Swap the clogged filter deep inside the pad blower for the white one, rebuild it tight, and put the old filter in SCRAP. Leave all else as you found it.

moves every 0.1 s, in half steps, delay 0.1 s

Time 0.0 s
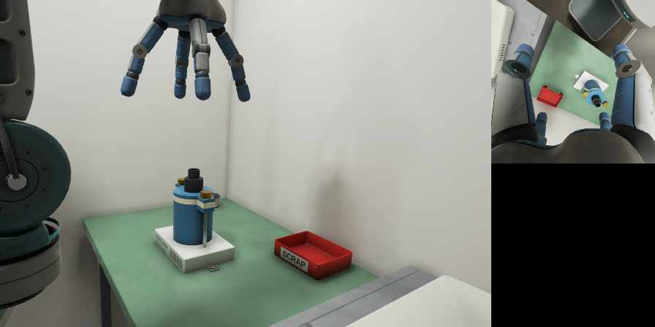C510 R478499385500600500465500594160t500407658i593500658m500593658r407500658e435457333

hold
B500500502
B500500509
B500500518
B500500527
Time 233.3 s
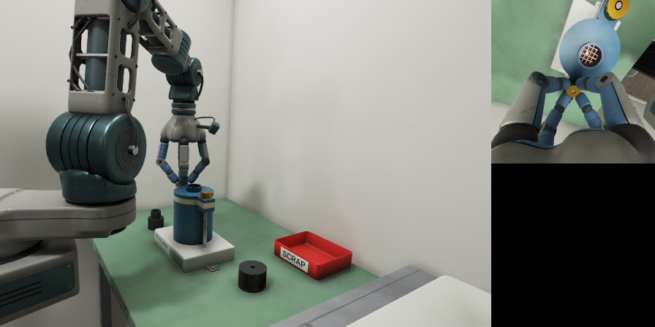C510 R463552455500600499402500478020t500480656i520500657m500519656r481500656e446458392

R500498500501550498500t500511495i482500490m500483491r518500491
R500498500502582501500t500508496i485500492m500486493r514500493
R500498500502606501500t500508497i486500493m500487494e503502497
R500498500500618500500t500509496i483500491m500485492r516500492
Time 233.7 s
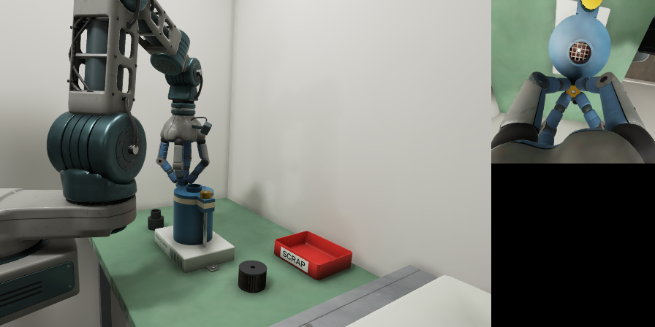C510 R463552455500600500401500513018t500481656i519500656m500518656r482500656e445457391

R500498500500620500500t500511495i481500490m500482491r518500490
R500500500499622502500t500512494i479500488m500480489r521500488
R500498500500622500500
R500498500500622500500
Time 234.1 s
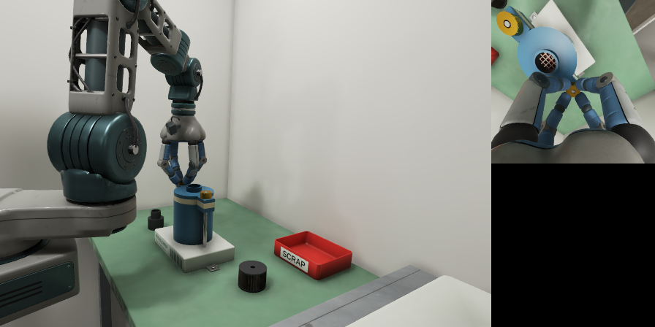C510 R463552455500600500436500577018t500481656i519500656m500518656r482500656e445457392

R500498500500622500500
R500498500500620500500t500507497i486500493m500488494r513500493
R500498500500620500500
R500498500500622500500
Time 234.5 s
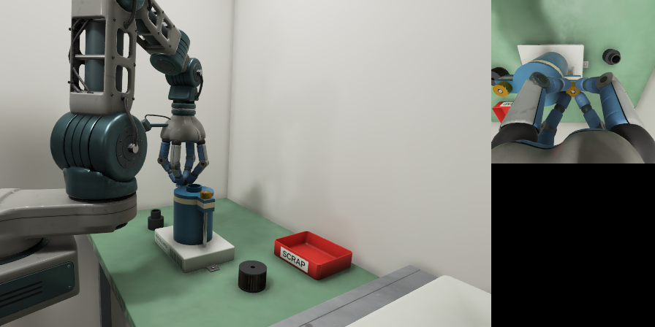C510 R464552455500600500529500596018t500481656i518500656m500518656r482500656e443457392

R500498500500622500500
R500498500500622500500
R500500500502622501500t500509495i484500491m500485492r516500491
R500500500500622500500t500511495i482500490m500483491r518500490e491500501
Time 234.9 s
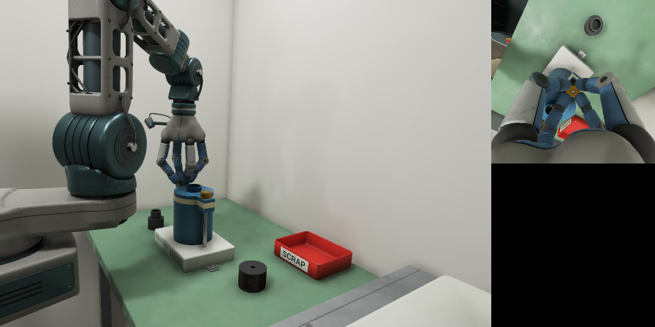C510 R464552455500600500592500539018t500481656i518500656m500518656r481500656e441457394

R500498500500622500500t500512494i480500489m500481490r521500489
R500498500500622500500
R498500499500620500500r522499488
R497500501500598500500t500513493i480499489r521499488
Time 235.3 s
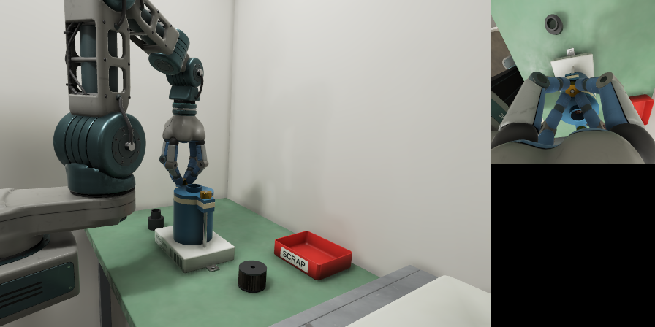C510 R464552455500600500593500464019t500480656i518500656m500518656r481500657e438457394

R500500500500572500500
R500500500500540500500
hold
hold
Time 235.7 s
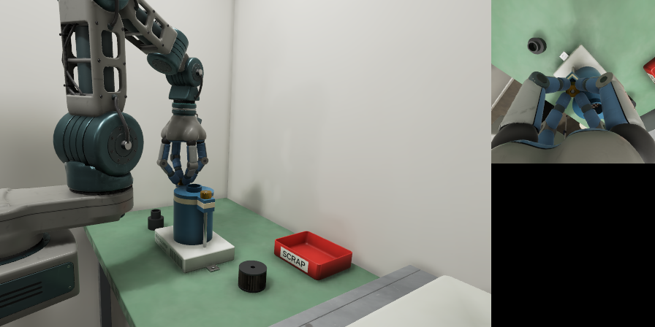C510 R464552455500600500553500415019t500480656i518500656m500518656r481500657e436457395

Rt500510495i484499491m500485492r517499491
Rt500503499i495500498m500495498r506500498
Rt500499500i501500500m500501500r499500500
Rt500497500i503500500m500503500r497500500
R499500502500502500500t500495500i505500500m500505500r495500500
Rt500492500i508500500m500508500r492500500
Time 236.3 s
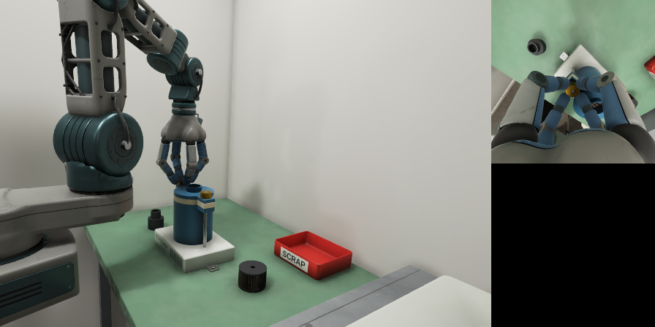C510 R464552455500600500552500415024t500478656i521500657m500521657r478500657e436457395

R500500500t500495501m500508500
Rt500497501m500505501
R501498498t500493501i508500501m500508501r493500501
R500486500t500488501i512500501m500512501r488500501
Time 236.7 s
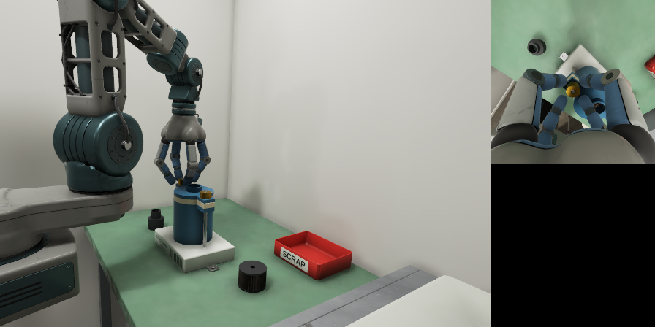C510 R463552455500600500551500414038t500472657i528500657m500529657r471500657e436457395

R497472501t500489500r489500500
R490462509
R479462519i503500500
R456476542e495498517
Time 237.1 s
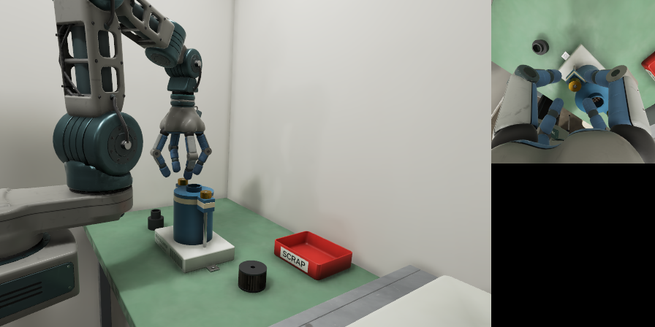C510 R462546456500600500551501414061t500460657i539500658m500540658r460500657e434457394

R435496561e497498538
R424526570498502499500
R428552567
R443580552
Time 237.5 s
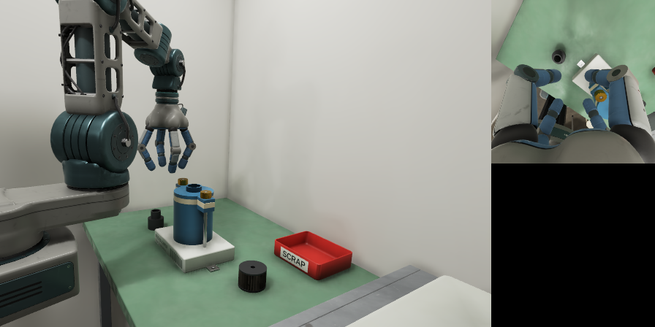C510 R449548468500600499551499414062t500460657i540500658m500540658r459500657e433457401

R461598535502500501500
R478602521
R488594512
R496570505
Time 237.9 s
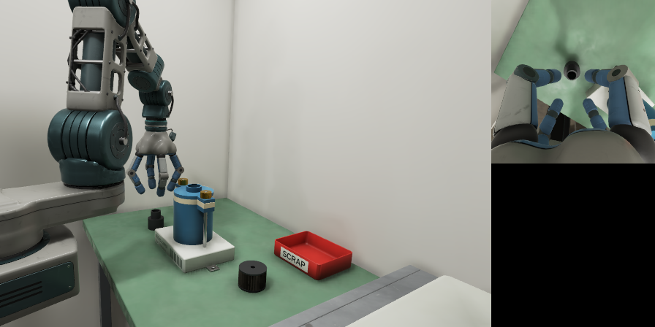C510 R441567475500600499551499414062t500460657i540500658m500540658r459500657e432458417

R500544500
R501520498
hold
R501502498
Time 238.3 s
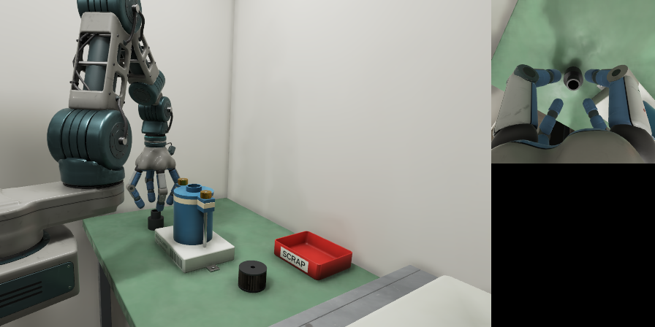C510 R440576476500600500551500414062t500460657i540500658m500540658r459500657e432460425

hold
hold
R500510500
R500526500
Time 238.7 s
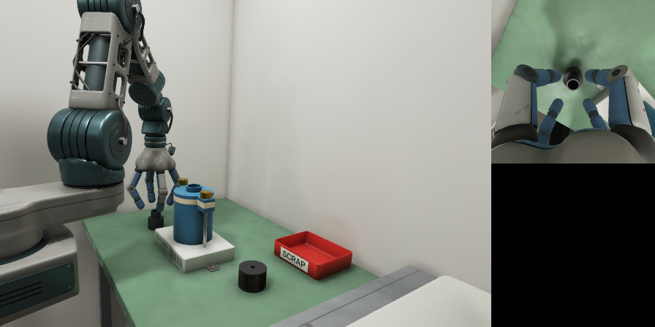C510 R441576476500600500551500414062t500460657i540500658m500540658r459500657e432460425

R500548500
R500560500
R500550500
R501532498t500506500i493500500m500493500r506500500
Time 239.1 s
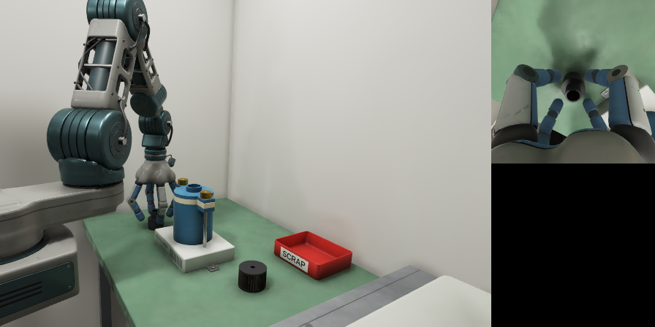C510 R440585476500600500551500414062t500460657i540500658m500540658r459500657e433463432

R501516498t500512500i487500500m500487500r512500500
R501508498t500512500i487500500m500487500r512500500
Rt500505500i494500499m500494499r506500500
R500502500r505500500
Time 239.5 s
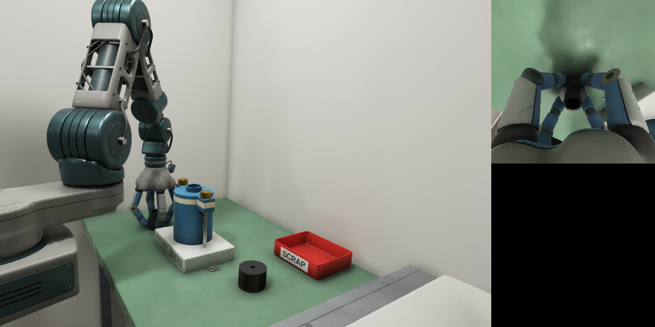C510 R441590475500600500551500414042t500469657i530500658m500531658r468500657e434464436

Rt500515493i475500488m500475488r523500489
Rt500530483i455500471m500455471r543500472
R500500500t500540472i444500451m500444451r555500452
Rt500539473i444500451
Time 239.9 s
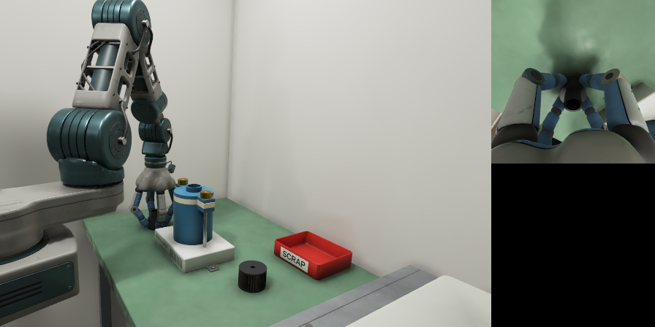C510 R441590476500600500551500414037t500472656i528500657m500528657r472500657e434465436

R500496500
R500486500t500538475
R500470500
R503442499
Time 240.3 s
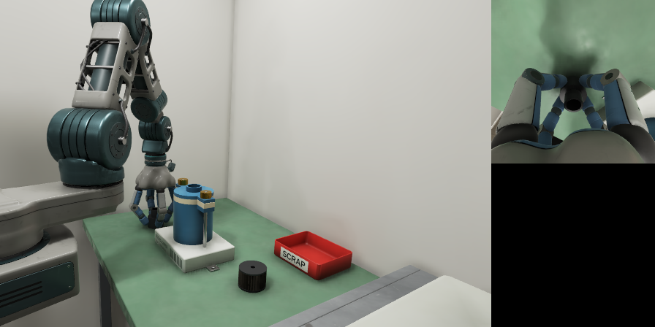C510 R441589476500600500551500414036t500473656i527500657m500528657r472500657e434464435

R504416495500498500500
R508396491500494500500e498474414
R514388487500488500500
R525386478500482500500
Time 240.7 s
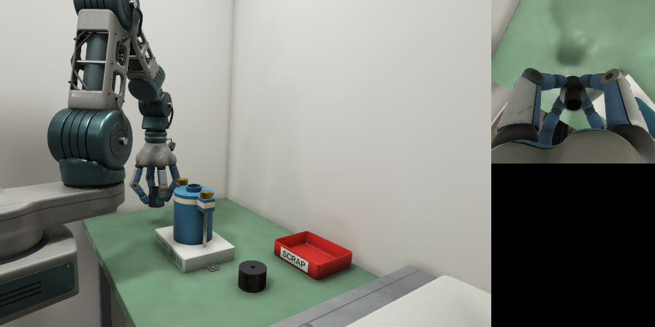C510 R442569474500600501553500415036t500473656i527500657m500528657r472500657e433459421

R531392468497476501500
R543402455497468501500
R557416444498460499500
R569436431498450499500
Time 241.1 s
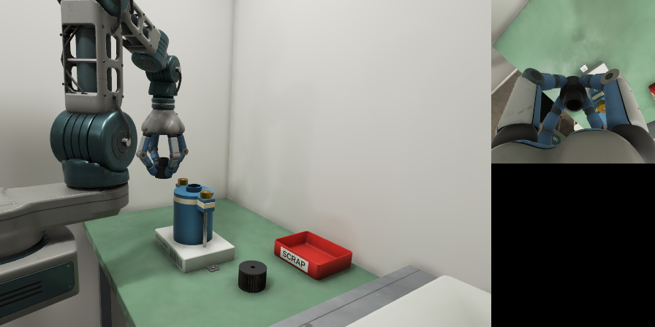C510 R449548467500600501569500427036t500473656i527500657m500528657r472500657e433457403

R576456424497444501500
R581478422496442505500
R580496421495444507500
R564514436492452508500
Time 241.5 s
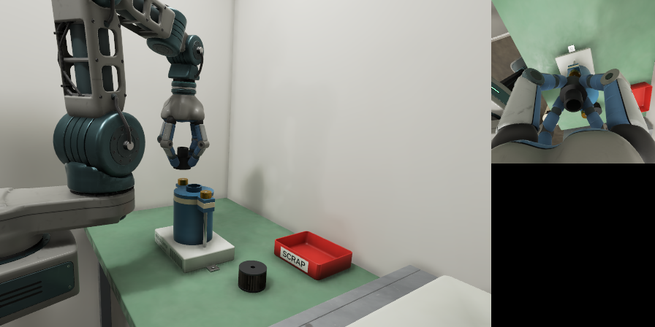C510 R465540451498600499592501460036t500473656i527500657m500528657r472500657e436457389

R546528454492466509500
R525534478491482511500
R512532492489492511500
R503524499493498506500
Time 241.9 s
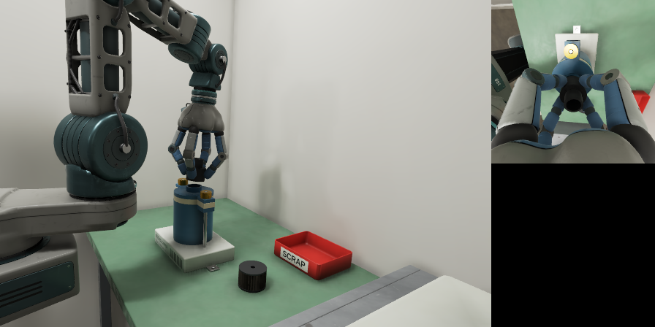C510 R474545442491599493598507480036t500473656i527500657m500528657r472500657e442457389

R499516502
R495508496
R492504494
R492504494504500495500
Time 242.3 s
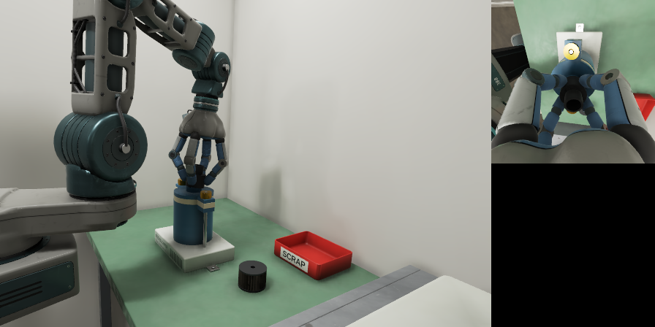C510 R474548442490599491598508480036t500473656i527500657m500528657r472500657e444457393

R494506493509500489500e488500467
R494506493513500486500
R496508494512500488500
R497506497508500492500
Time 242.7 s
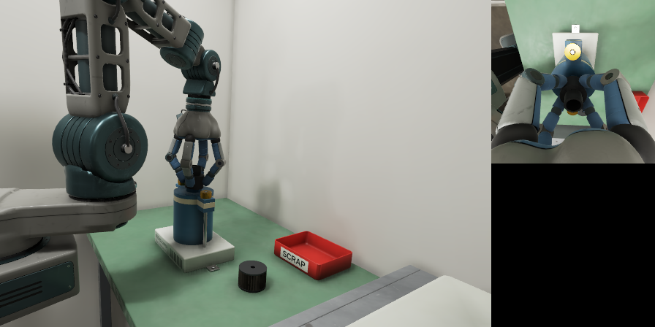C510 R473549442498600498598502481036t500473656i527500657m500528657r472500657e441457386

R499506497
hold
hold
R500514500
R500522500
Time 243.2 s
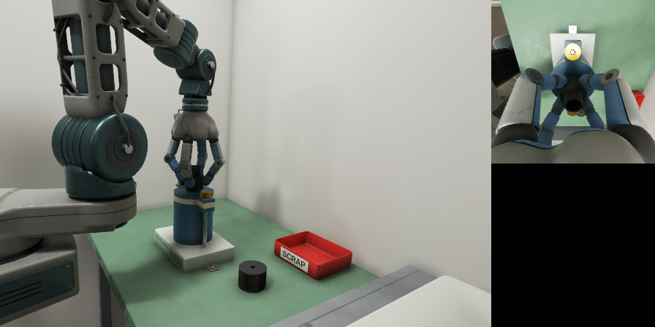C510 R473549441500600501598500481036t500473656i527500657m500528657r472500657e439457383

R500526500
R500528500
hold
hold
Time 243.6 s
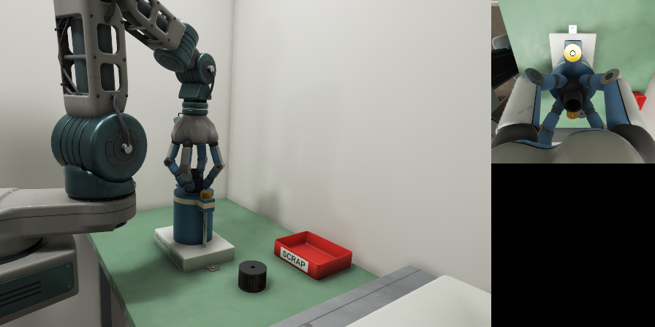C510 R473551441500600501598500481036t500472656i527500657m500528657r472500657e440457384

R501508498
R501500498
R501498498
hold
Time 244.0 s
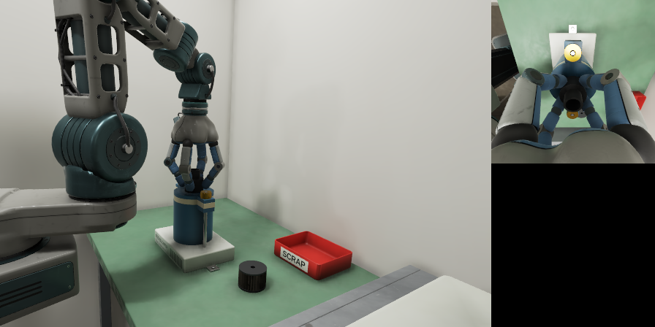C510 R473551441501600500598500481036t500472656i527500657m500528657r472500657e440457384

hold
R500500500t500537476i446500454m500447455r552500456
R500502500t500527485i458500472m500458472r541500473
Rt500510496i484500493m500484493r515500493
Rt500499500i501500500m500501500r499500500
Rt500497500i503500500m500503500r497500500
Rt500496500i505500500m500505500r496500500
Rt500489501i511500500m500511500r490500500
Rt500489501i511500500m500511500r490500500
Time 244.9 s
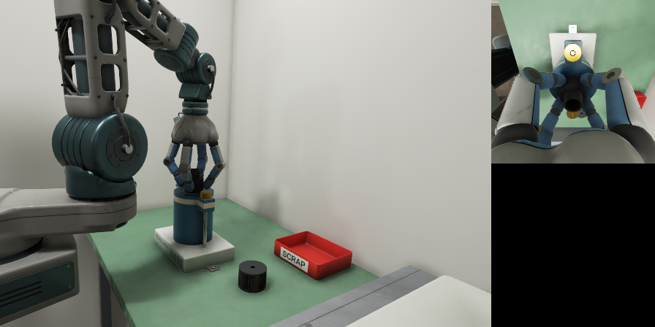C510 R473551441500600500598500481044t500469656i531500657m500531657r469500657e440457384

Rt500494501i507500500m500507500r493500500
hold
hold
R500498500t500494500i506500500m500506500r494500500
R500486500
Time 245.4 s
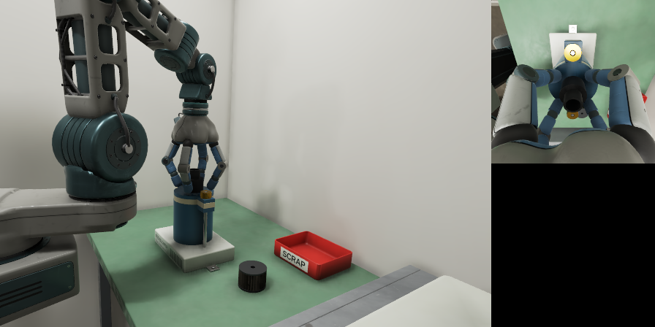C510 R473551441500600500598500481062t500460657i541500657m500541657r460500657e440457384

R500468500
R500446500
R503430499
R510432491500502500500
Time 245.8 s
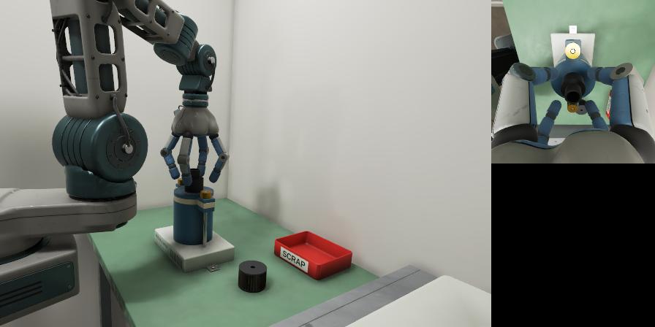C510 R473545441500600500598500481074t500454657i546500657m500546657r454500657e438457382

R520448478
R540476456500506500500
R559502438500508500500
R570524428497508501500
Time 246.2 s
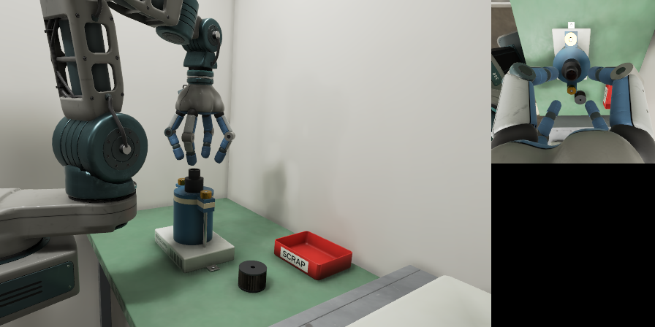C510 R477534437500600501598500479074t500454657i547500657m500547657r454500657e436458378

R574538425498508499500
R574550425500510500500
R570558428500510500500
R563570434498508499500e545500497
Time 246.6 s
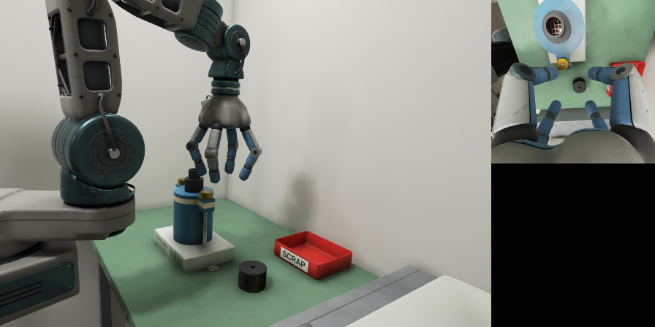C510 R492541421499600500596501473074t500454657i547500657m500547657r454500657e440457376

R556582441499506497500
R547592451501506498500
R538600462
R525600476499502497500
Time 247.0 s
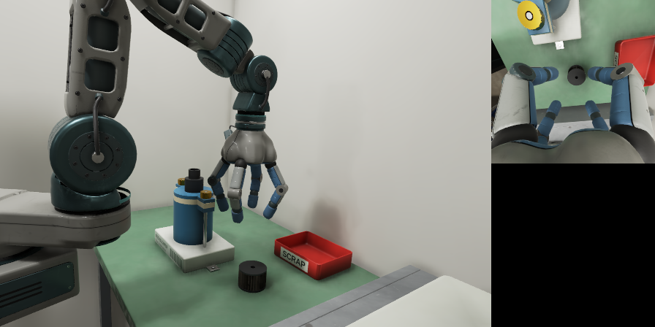C510 R505558409499600500595501468074t500454657i547500657m500547657r454500657e451458377

R514590487499502497500
R504568495
R501544498
R500520500
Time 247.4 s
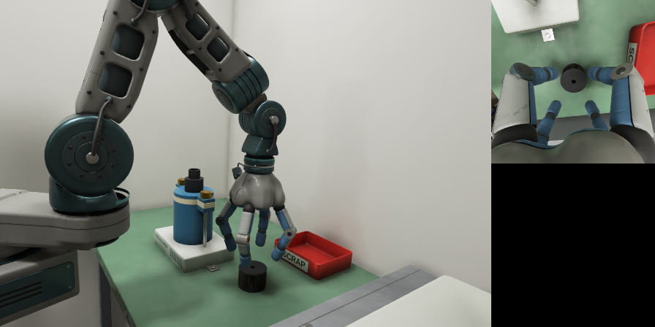C510 R509577405499600500594501466074t500454657i547500657m500547657r454500657e463461382

hold
hold
hold
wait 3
R500502500
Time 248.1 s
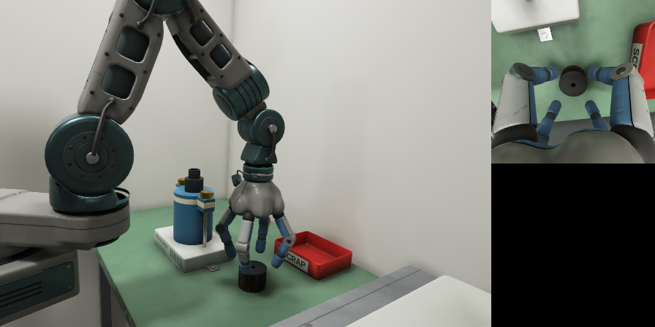C510 R509579405500600500594500466074t500454657i547500657m500547657r454500657e465461383

hold
hold
hold
R499516502
R499532502
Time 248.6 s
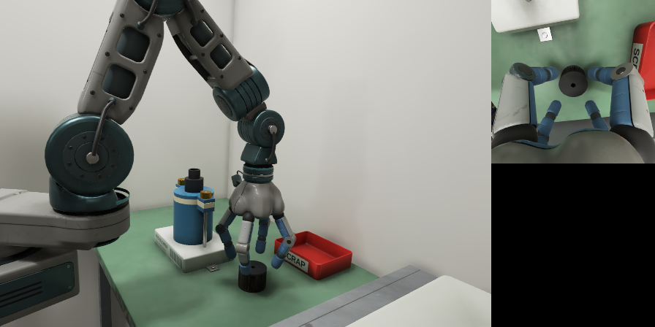C510 R509579405500600500594500466074t500454657i547500657m500547657r454500657e465461383

R500538500
R501532498t500505500i494500500m500495500r505500500
R500520500t500511500i488500500m500489500r511500500
R500510500t500511500i488500500m500489500r511500500
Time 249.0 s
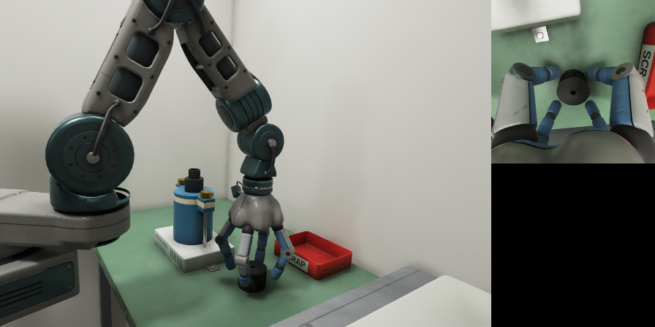C510 R509586405500600500594500466073t500454657i546500657m500546657r454500657e470464385

R500504500t500501500i498500500m500499500r501500500
Rt500504499i493500498m500493498r507500498
Rt500508497i486500495m500486496r514500496
Rt500513496i481500493m500481494r519500494
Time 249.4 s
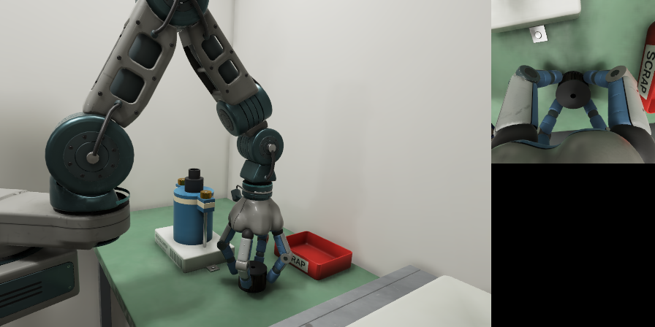C510 R509588405500600500594500466057t500462657i537500657m500538657r462500657e471464386

R500496500
R500484500
R505470504r517500494
R521452518500498500500
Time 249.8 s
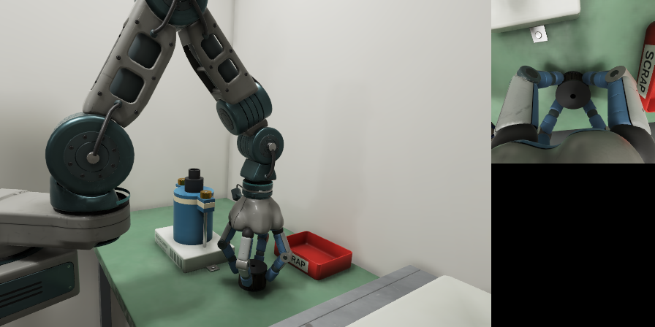C510 R509586405500600500594500466051t500465656i535500656m500535656r464500657e470464385

R544440534500494500500
R569446553500490500500
R586460568500486500500
R596476576500486500500
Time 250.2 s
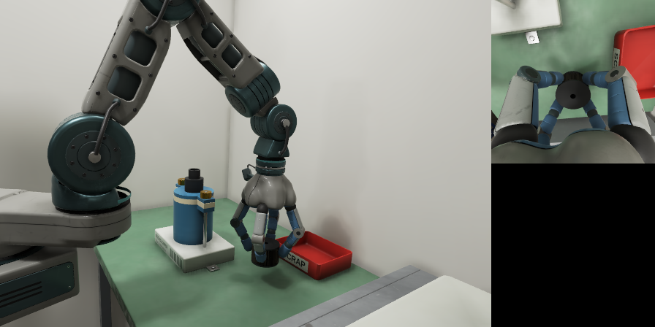C510 R517575412500600500595500470051t500465656i535500656m500535656r464500657e468463387

R596486576500486500500
R591494572500486500500
R583500566501488498500
R560508548501492498500
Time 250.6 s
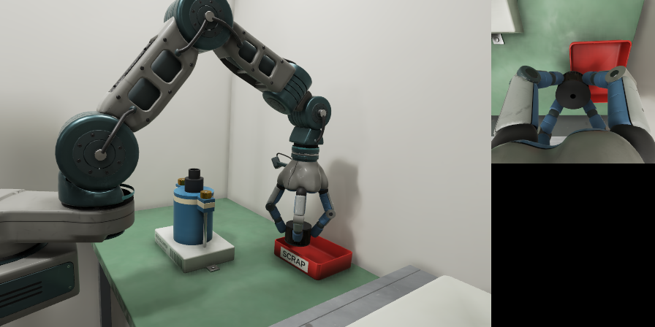C510 R534572426499600500598501479051t500465656i535500656m500535656r464500657e481472398

R535512526
R516508509502498496500
R505502504
R499500502
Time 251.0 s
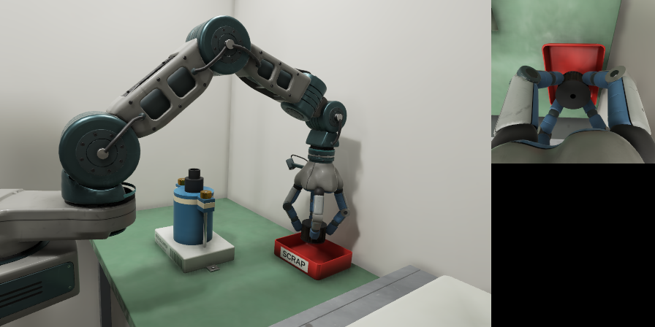C510 R545574434499600500599501484051t500465656i535500656m500535656r464500657e487480404

hold
R501502498
R502510496
R501522494
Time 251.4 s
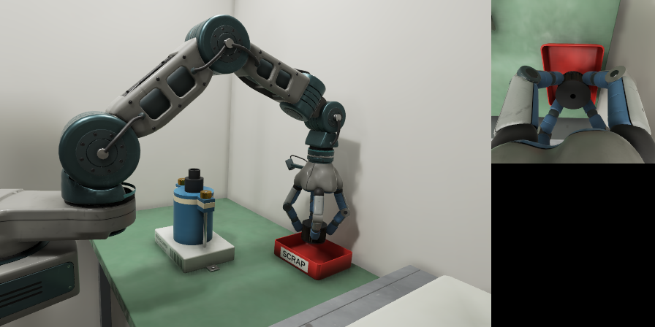C510 R545574434500600500599500485051t500465656i535500656m500535656r464500657e487479404

R502542496
R501556498
R500550500
R498532499t500507498i487500496m500487496r513500496
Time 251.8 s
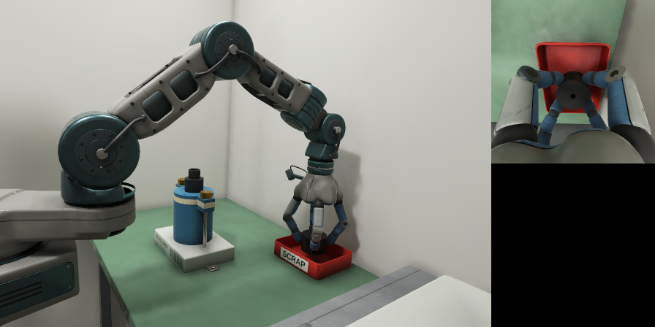C510 R546580434500600500599500484051t500465656i535500656m500535656r464500657e489482404

R498516499500500500500t500502499i496500499m500496499r504500499
R500508500t500499500i501500500m500501500r499500500
Rt500497500i503500500m500503500r497500500
R500500500t500495500i505500500m500505500r495500500
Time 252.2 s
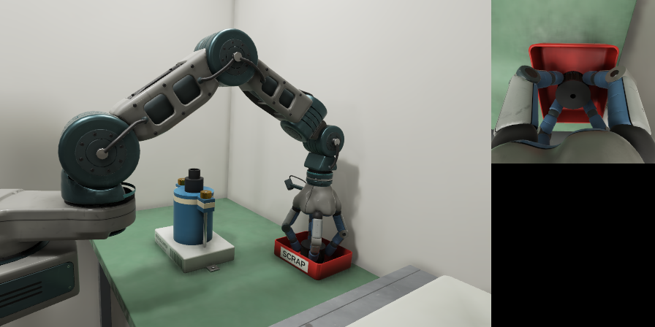C510 R546587434500600500599500485053t500464656i536500657m500536657r463500657e491484405

Rt500490500i510500500m500510500r491500500
Rt500492501m500508501
hold
R500496500
